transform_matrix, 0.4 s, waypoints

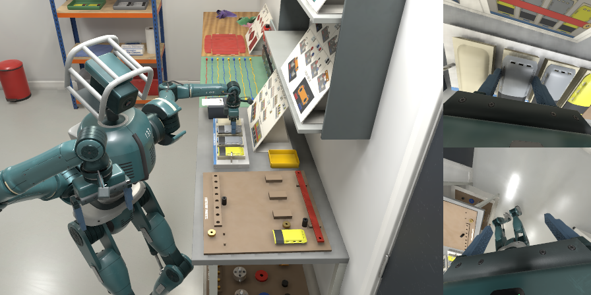R 348 -305 402, 0 0 -100, -30 -95 0, 110. L 57 677 67, 2 1 -100, 61 -79 0, 65. Base. Camera 998 -727 1094, -48 67 -56, 81 59 1
right matrix: 0.955 -0.297 0.002 0.348 -0.297 -0.955 0.001 -0.305 0.001 -0.001 -1.000 0.402; gripper: 0.110
left matrix: 0.789 0.615 0.017 0.057 0.615 -0.789 0.012 0.677 0.021 0.001 -1.000 0.067; gripper: 0.065
base: 0.000 0.000 0.000

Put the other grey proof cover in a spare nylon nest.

right matrix: 0.958 -0.285 0.005 0.349 -0.285 -0.958 -0.002 -0.305 0.006 0.000 -1.000 0.402
left matrix: 0.789 0.614 0.021 0.057 0.614 -0.789 0.010 0.677 0.023 0.004 -1.000 0.059; gripper: 0.056
